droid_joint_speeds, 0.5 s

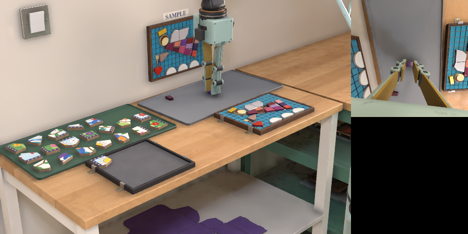R joints 3 33 108 0 38 97, 753 -45 36, 0 0 -100, -98 18 0, 25. Torso joints 28. Camera -598 1236 723, 71 -58 -39, -64 -76 -2

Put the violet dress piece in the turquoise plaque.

[0.04, -0.22, 0.27, 0.02, -0.04, -1.01, 0.88, 0.000]
